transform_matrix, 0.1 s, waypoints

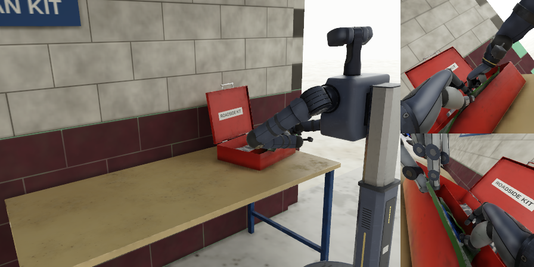R 631 -99 65, 27 42 -87, 47 73 50, 12, tips 15 28 124, 15 66 125, 7 43 74, -10 40 66, -21 39 60. L 512 -69 126, 65 -27 -71, -65 27 -71, 0, tips 17 -37 126, 17 -51 126, 6 -45 62, -10 -43 56, -22 -42 51. Base. Camera -775 1375 697, 80 -54 -25, -56 -82 -4
right matrix: -0.843 0.467 0.266 0.631 0.538 0.730 0.423 -0.099 0.003 0.500 -0.866 0.065; gripper: 0.012; thumb: 0.015 0.028 0.124; index: 0.015 0.066 0.125; middle: 0.007 0.043 0.074; ring: -0.010 0.040 0.066; little: -0.021 0.039 0.060
left matrix: -0.383 -0.654 0.653 0.512 -0.924 0.273 -0.268 -0.069 -0.003 -0.706 -0.708 0.126; gripper: 0.000; thumb: 0.017 -0.037 0.126; index: 0.017 -0.051 0.126; middle: 0.006 -0.045 0.062; ring: -0.010 -0.043 0.056; little: -0.022 -0.042 0.051
base: 0.000 0.000 0.000

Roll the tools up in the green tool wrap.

right matrix: -0.843 0.466 0.267 0.635 0.537 0.730 0.423 -0.093 0.003 0.500 -0.866 0.051; gripper: 0.002; thumb: 0.016 0.037 0.123; index: 0.016 0.058 0.124; middle: 0.007 0.043 0.073; ring: -0.010 0.040 0.065; little: -0.021 0.039 0.059
left matrix: -0.383 -0.653 0.653 0.512 -0.924 0.273 -0.269 -0.069 -0.003 -0.706 -0.708 0.127; thumb: 0.017 -0.061 0.116; index: 0.021 -0.029 0.115; middle: 0.007 -0.045 0.063; ring: -0.010 -0.042 0.057
